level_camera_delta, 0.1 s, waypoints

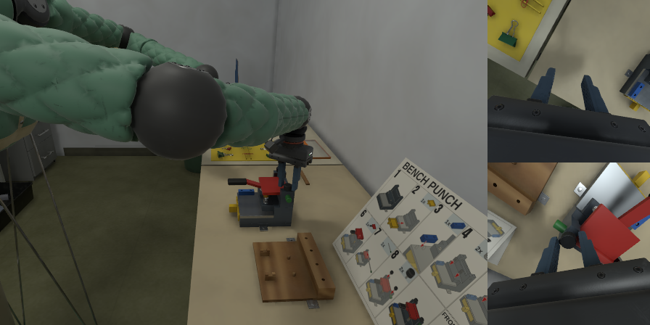R 141 430 819, 1 100 -3, -83 2 56, 32. L -58 385 1145, 31 94 14, 41 0 -91, 44. Base. Camera 1349, 1 41 91, 100 -3 0

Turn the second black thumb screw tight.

R500500499500500500489 L500500500500500500500 B500500500
